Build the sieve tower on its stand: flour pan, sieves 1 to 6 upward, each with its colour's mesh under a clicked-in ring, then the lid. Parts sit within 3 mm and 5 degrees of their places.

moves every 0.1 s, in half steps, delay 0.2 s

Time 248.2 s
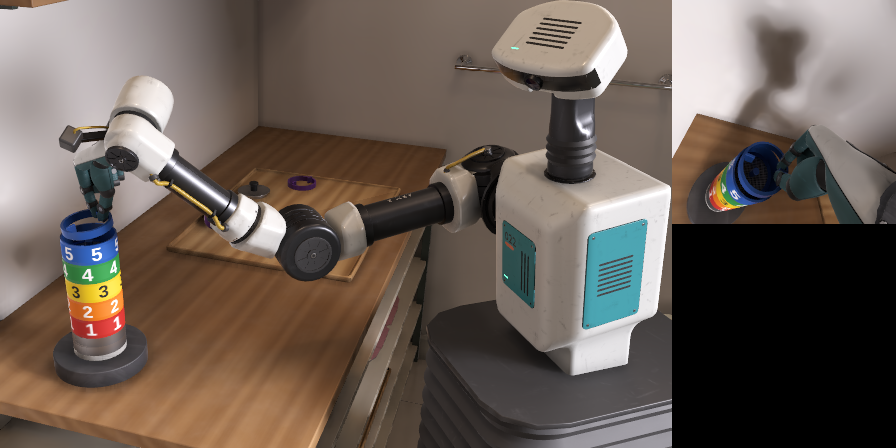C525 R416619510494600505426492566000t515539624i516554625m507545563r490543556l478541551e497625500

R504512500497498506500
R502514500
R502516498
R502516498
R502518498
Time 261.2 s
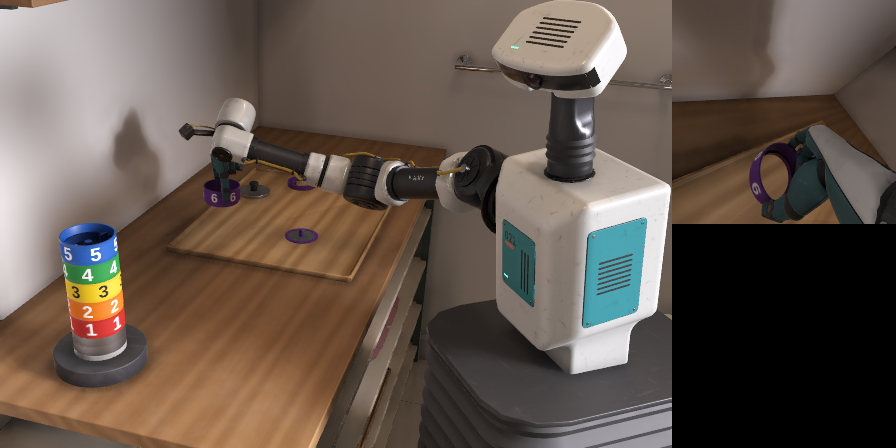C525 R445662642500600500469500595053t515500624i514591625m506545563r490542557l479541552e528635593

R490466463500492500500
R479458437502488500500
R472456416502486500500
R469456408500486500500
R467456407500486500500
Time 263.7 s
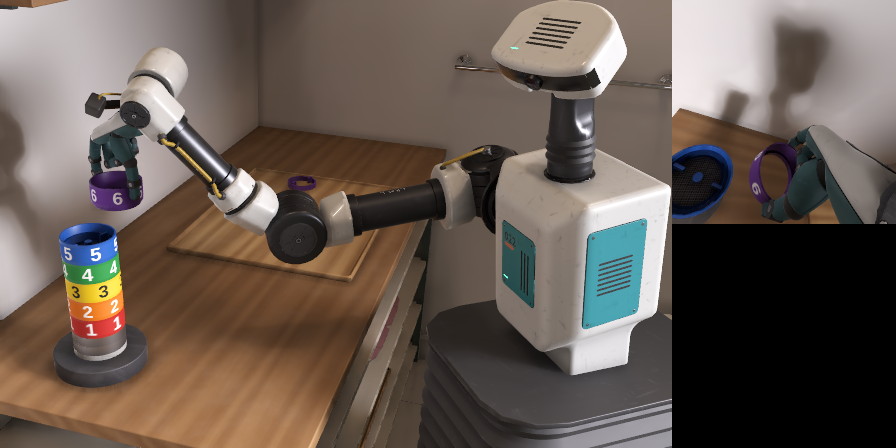C525 R416614525499600500420499559053t515500624i515591625m506545563r490543556l478542551e493622511

R490490420500488502500
R491498442500492500500
R494504465500496500500
R498506482
R501504492
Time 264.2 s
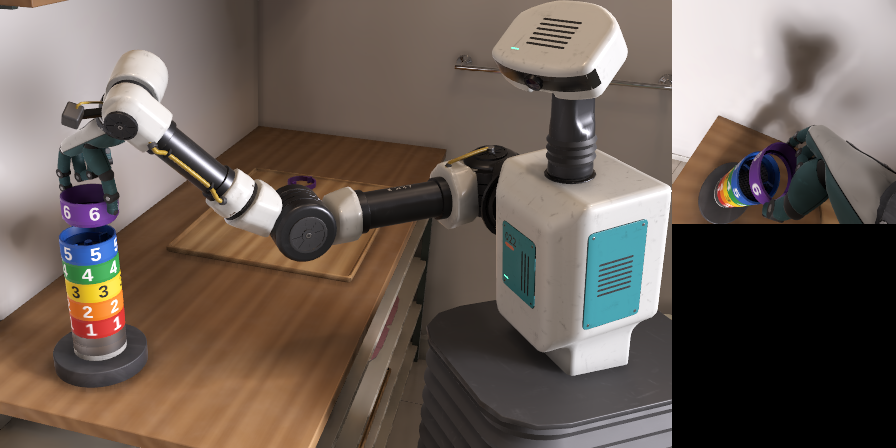C525 R413613506499600501415499552053t514500625i517592626m506545563r490543556l478542551e495616501

R502502496t503525500i500476499
R504500498
hold
hold
R502508500
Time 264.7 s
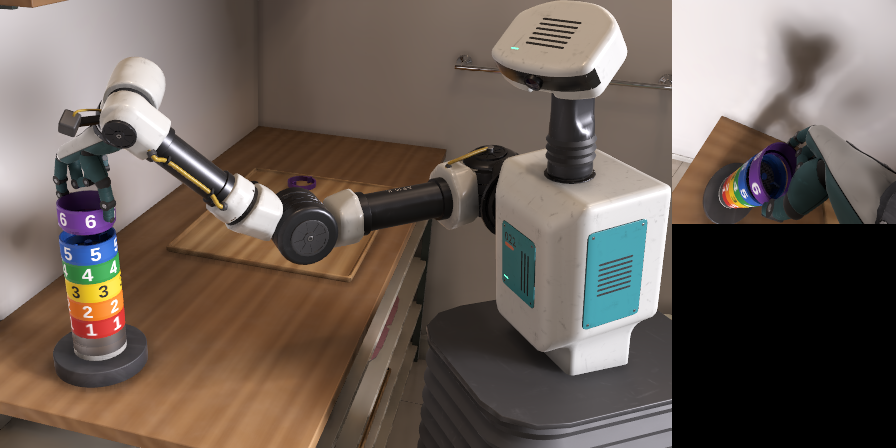C525 R413614505499600501415499552053t516500625i515592626m506545563r490543556l478542551e495617500

R500520500502500498500
R500520500
R502512498
R502506498
R504506498
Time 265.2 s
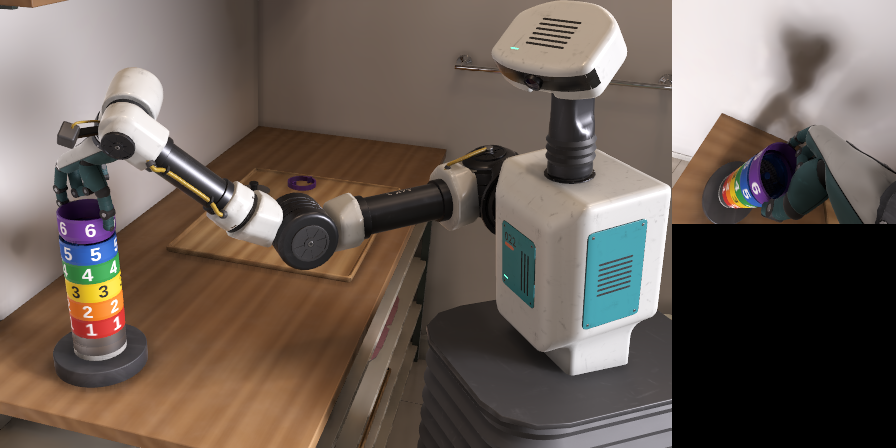C525 R412618505500600501415499552053t516500625i515592626m506545563r490543556l478542551e495619500

R504504498
hold
R502496498
hold
hold
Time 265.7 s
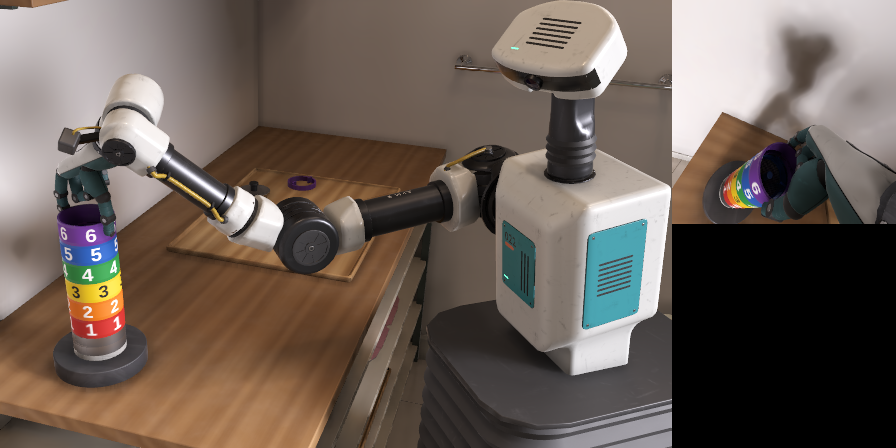C525 R412620505500600501415499552053t516500625i515592626m506545563r490543556l478542551e496621500

hold
hold
R502496500
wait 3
Rt500513501i500488501
R504494500t500501500i500499500
R504492500t500498500i500502500
R504490498t500496500i500504500
R504484498t500490499i500510499m500499503r500499502l500499501
R504474498t500490498i500512498m500499507r500500504l501498505
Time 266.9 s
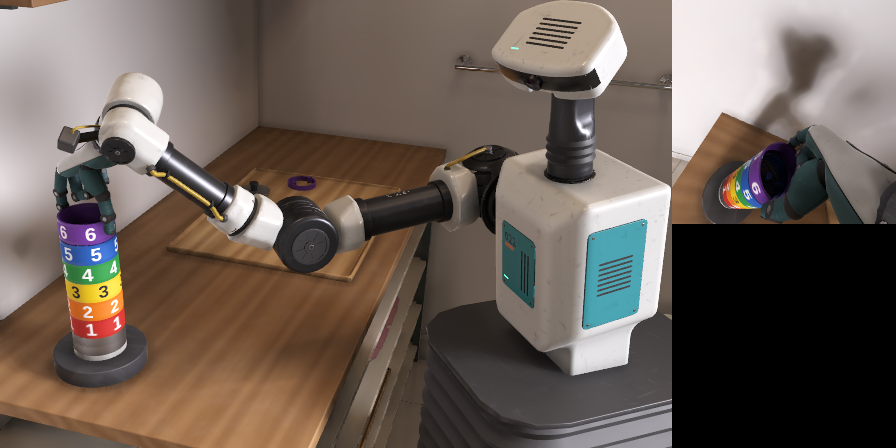C525 R412620505500600501415499552056t516498624i515594625m506545563r490543556l478542551e495621501

R502462498m500498507r500499504l500499504
R502454498i500503499m500500507r500497504l501498504
R504468498m500500505r500497504l500499504
Rr500499504l501499504
R502496498r500501503l500501503
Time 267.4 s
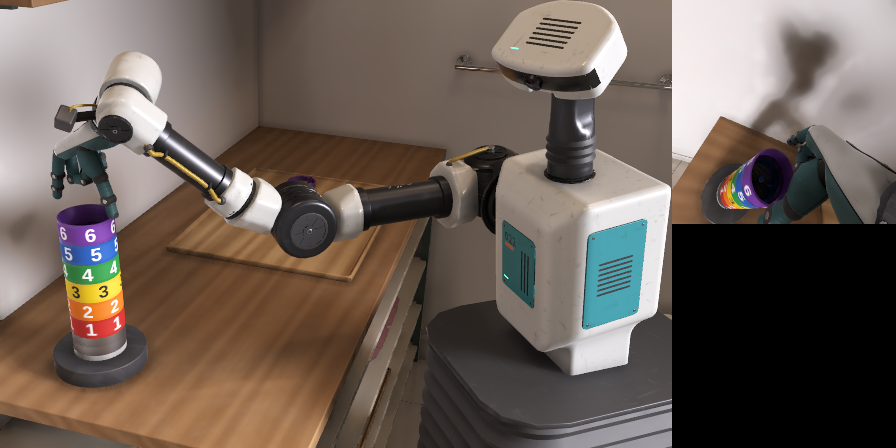C525 R412612505500600501415499552072t516488623i515606624m506544572r490540562l479539556e495613500

Rr500500502l500500502
Rr500500502l500500501
hold
B499500495
B497499484
B495498470
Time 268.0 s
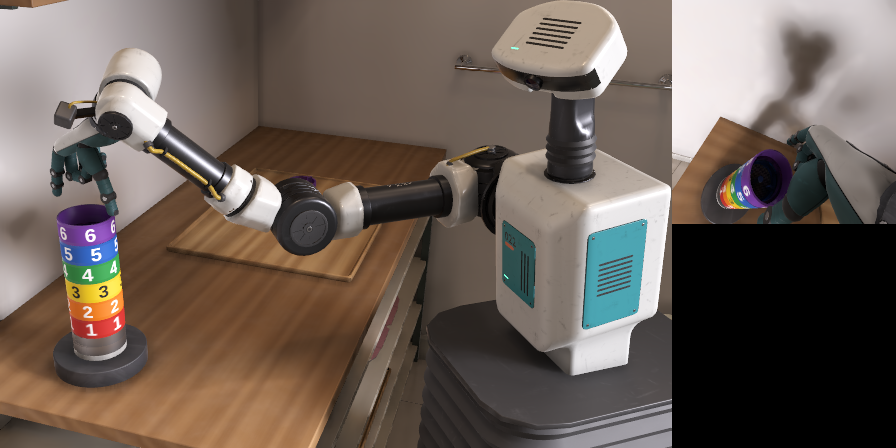C525 R412612505500600501415499552072t516487622i515606623m506544574r490540566l478539560e495613501

B492498456
B490497445
B489496437
R504496498 B488496431
B487497428
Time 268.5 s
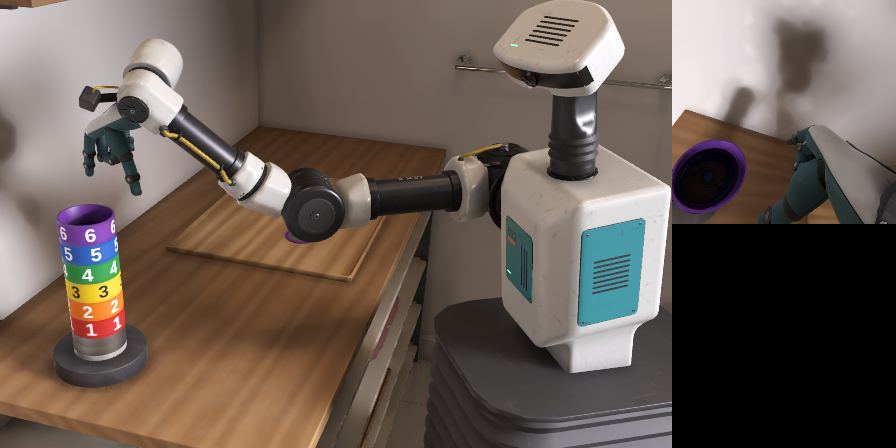C525 R418612531500600502422499563072t516487622i515606623m506544574r490540566l478539560e500613516

B487497428
B487497432
B489497439
B491497448
B493498460
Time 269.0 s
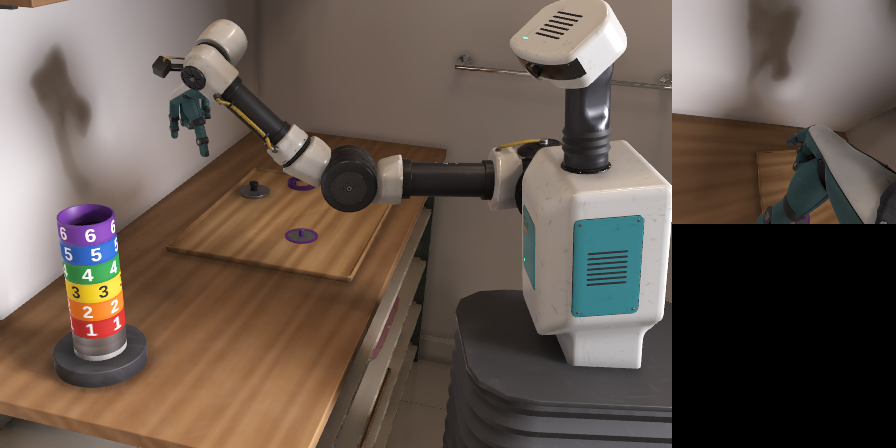C525 R445612585500600501443499582072t516487622i515606623m506544574r490540566l478539560e520613548

B495498474
B498499488
hold
hold
hold
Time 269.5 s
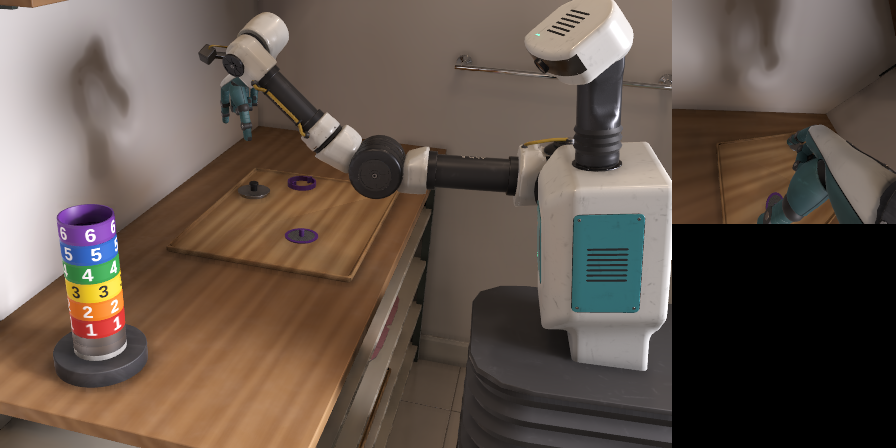C525 R459612603500600501452499588072t516487622i515606623m506544574r490540566l478539560e527613557

hold
hold
hold
hold
hold
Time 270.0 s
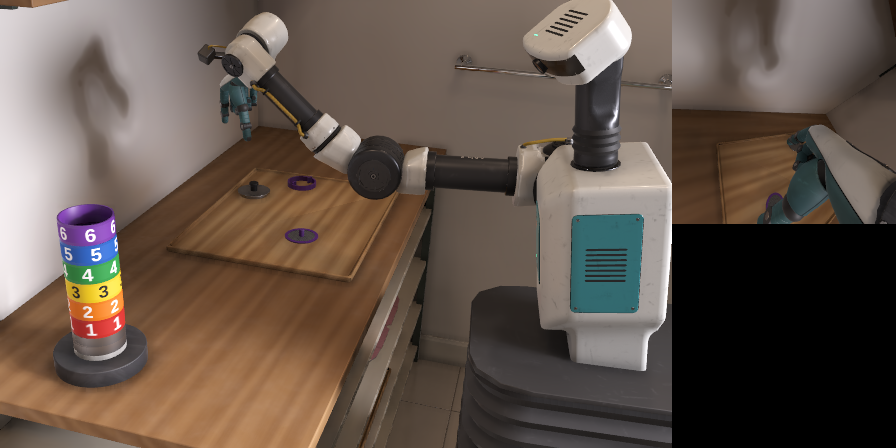C525 R459612603500600501452499588072t516487622i515606623m506544574r490540566l478539560e527613556

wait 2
R521490511t499514502i500488502
R541488527t499519502i500482502
R559504543i500484501
R567524548t500512500i500488500
R561546544t500513500i500488500
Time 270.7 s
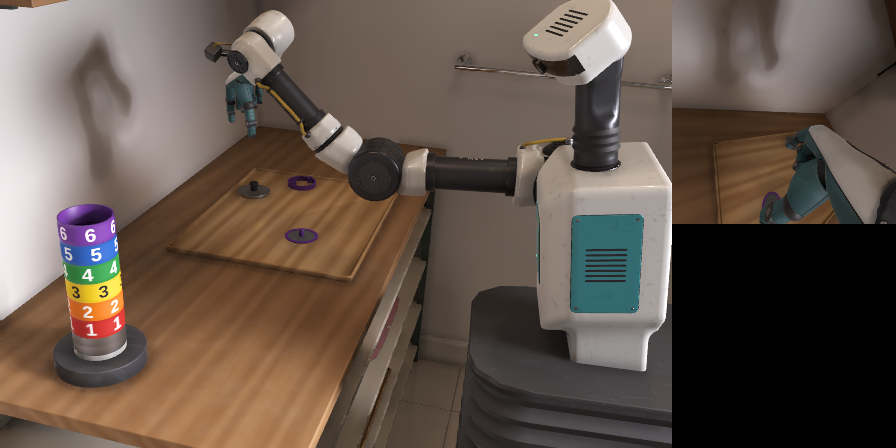C525 R464611607500600502452499588051t515502624i515592626m506544574r490540566l478539560e529618561

R552564537t500514500i500488500
R544576532498500500500t500512500i500488500
R541578527t500509500i500488500
R537580525t500508500i500495500
R535584524t500502500i500494500
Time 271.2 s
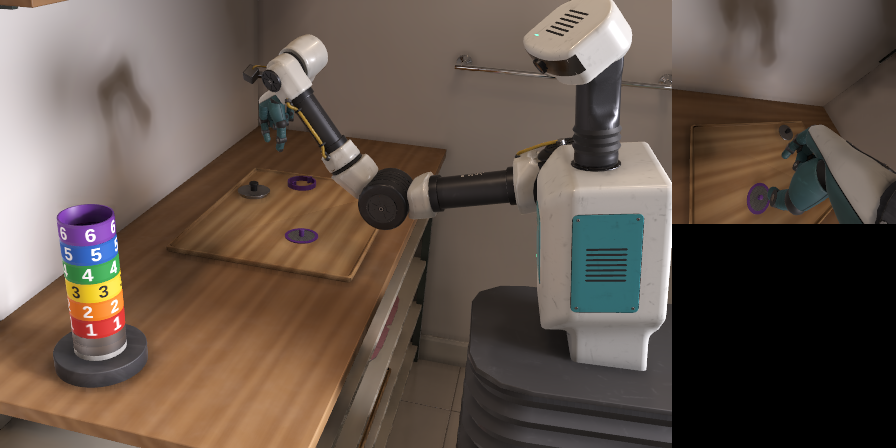C525 R477625617500600501452499588026t515519625i515575625m506544574r490540566l478539560e535635569

R533582524t501504500
R533584524i500496499
R532584522t501510498i501490498m500500499r500500498l500501498
R530580520t500504499i500495499m500500501r499500500l501500500
R524568515t500510497i501490497m500500498r500500498l501500498
